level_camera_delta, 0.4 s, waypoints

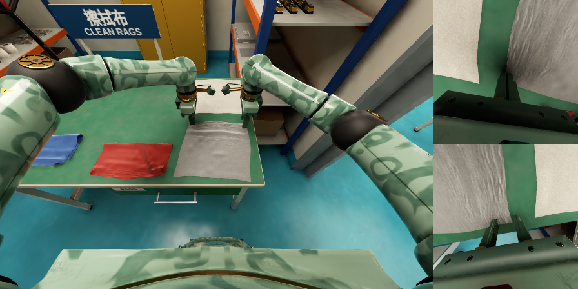R 113 438 410, 0 100 -1, 0 1 100, 34. L -102 450 421, 0 100 -2, 1 -2 -100, 2. Base. Head 0 56. Camera 1264, 0 83 56, 100 0 0

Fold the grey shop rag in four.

R495510501501501499500 L499503500500500500498 B500500500
